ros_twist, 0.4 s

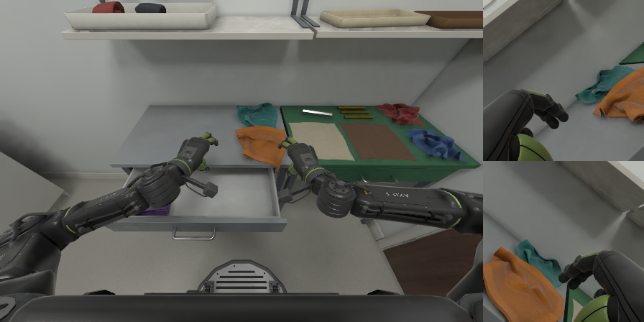R 456 -149 866, 59 12 -80, 78 16 60, 74, tips 15 2 124, 24 91 126, 6 92 125, -10 40 66, -21 39 60. L 457 104 882, 54 -15 -83, -80 23 -56, 73, tips 15 -2 124, 24 -91 125, 7 -91 125, -10 -40 67, -22 -39 59. Base. Head 0 50. Camera 98 0 1280, 64 0 -76, 0 -100 0

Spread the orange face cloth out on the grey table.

right_twist: {linear: {x: 0.035, y: 0.004, z: -0.039}, angular: {x: 0.02, y: -0.08, z: -0.15}}
right_gripper: {position: 0.072}
right_thumb: {thumb_x: 0.000, thumb_y: 0.002, thumb_z: 0.000}
right_index: {index_x: 0.000, index_y: 0.000, index_z: 0.000}
right_middle: {middle_x: 0.000, middle_y: -0.002, middle_z: 0.000}
right_ring: {ring_x: -0.002, ring_y: 0.001, ring_z: 0.001}
right_little: {little_x: -0.001, little_y: 0.000, little_z: -0.003}
left_twist: {linear: {x: 0.043, y: -0.025, z: 0.000}, angular: {x: 0.00, y: -0.01, z: 0.00}}
left_gripper: {position: 0.067}
left_thumb: {thumb_x: 0.000, thumb_y: -0.008, thumb_z: 0.000}
left_index: {index_x: 0.000, index_y: 0.005, index_z: 0.000}
left_middle: {middle_x: 0.000, middle_y: 0.007, middle_z: 0.000}
left_ring: {ring_x: 0.000, ring_y: 0.000, ring_z: -0.003}
left_little: {little_x: 0.000, little_y: 0.000, little_z: 0.000}
cmd_vel: {linear: {x: 0.000, y: 0.000}, angular: {z: 0.000}}
head: {pan: 0.00, tilt: 0.00}
